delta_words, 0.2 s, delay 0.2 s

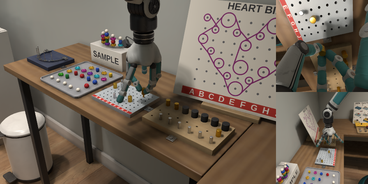R 15 399 775, 0 100 -1, 94 0 -35, 11, tips 0 -13 146, 106 -34 136, 8 11 147, -8 11 146, -105 -34 136. Base. Camera 1280, 0 47 88, 100 1 0

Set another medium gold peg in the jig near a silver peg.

R left 76 down 11 away 63 tipaway 1 ccw 11 close 11t500503499i501500499m498496498r502497498l498500499 B500500500
